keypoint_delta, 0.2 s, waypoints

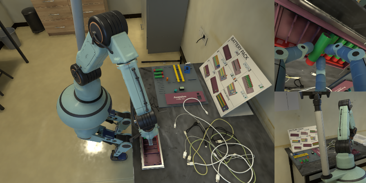R 27 820 387, 8 98 18, -9 -17 98, 20, tips 0 -22 146, 13 9 145, -14 9 145. Base. Camera 880, -4 77 64, 100 5 0

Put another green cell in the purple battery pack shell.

R507513501482498515485502486t500504498i498497499m502498499 B500500500
